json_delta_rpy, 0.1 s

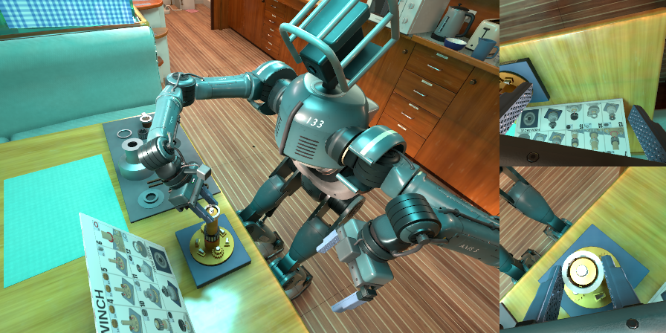R 430 55 197, -43 38 -82, 65 76 1, 43. L 317 358 253, 29 -18 -94, 50 86 -1, 110. Base. Camera 630 449 772, -45 -57 -68, -83 55 9

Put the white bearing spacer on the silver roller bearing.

{"right": {"position": {"x": 0.0, "y": 0.0, "z": -3.2}, "grip": 0.30}}
